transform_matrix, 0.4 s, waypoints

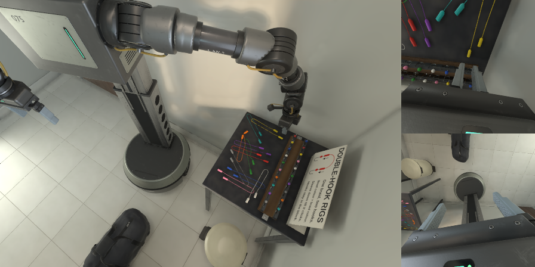R 313 -47 1188, 0 0 -100, 0 -100 0, 110. L -42 814 863, 9 19 -98, -92 40 0, 18. Base. Camera 524 557 1689, -47 -15 -87, -25 97 -3
right matrix: 1.000 -0.001 0.000 0.313 -0.001 -1.000 0.000 -0.047 0.000 0.000 -1.000 1.188; gripper: 0.110
left matrix: -0.392 -0.916 0.085 -0.042 -0.897 0.401 0.186 0.814 -0.205 -0.004 -0.979 0.863; gripper: 0.018
base: 0.000 0.000 0.000

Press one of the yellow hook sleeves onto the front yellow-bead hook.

left matrix: -0.384 -0.919 0.083 -0.043 -0.900 0.393 0.187 0.815 -0.205 -0.003 -0.979 0.821
